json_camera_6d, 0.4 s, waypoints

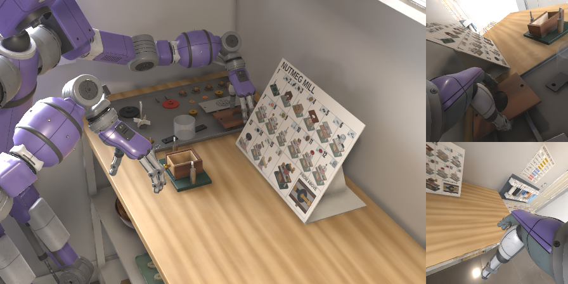R -166 75 1478, 0 84 54, 93 19 -31, 96, tips 15 -12 123, 21 106 124, 4 106 125, -13 107 122. L 87 -94 2161, 1 85 52, -44 -46 77, 87, tips 16 4 125, 23 -98 126, 6 -98 125, -10 -42 57. Base. Camera 1120, 0 -84 -54
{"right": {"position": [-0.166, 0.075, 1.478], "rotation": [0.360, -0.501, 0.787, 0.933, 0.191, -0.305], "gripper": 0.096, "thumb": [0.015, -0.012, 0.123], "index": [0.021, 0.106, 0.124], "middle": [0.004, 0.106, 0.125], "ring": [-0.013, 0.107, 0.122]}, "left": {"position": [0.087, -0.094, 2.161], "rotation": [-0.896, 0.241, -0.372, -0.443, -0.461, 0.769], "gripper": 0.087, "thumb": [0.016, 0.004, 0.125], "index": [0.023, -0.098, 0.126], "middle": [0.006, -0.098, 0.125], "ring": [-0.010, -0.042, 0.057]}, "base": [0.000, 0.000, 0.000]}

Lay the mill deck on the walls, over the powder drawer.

{"right": {"position": [-0.167, 0.075, 1.478], "rotation": [0.360, -0.501, 0.787, 0.933, 0.191, -0.305], "gripper": 0.096, "thumb": [0.015, -0.012, 0.123], "index": [0.021, 0.106, 0.124], "middle": [0.004, 0.106, 0.125], "ring": [-0.013, 0.107, 0.122]}, "left": {"position": [0.086, -0.108, 2.152], "rotation": [-0.896, 0.240, -0.373, -0.443, -0.461, 0.769], "gripper": 0.072, "thumb": [0.016, -0.014, 0.127], "index": [0.023, -0.089, 0.128], "middle": [0.006, -0.088, 0.125], "ring": [-0.010, -0.042, 0.055]}, "base": [0.000, 0.000, 0.000]}
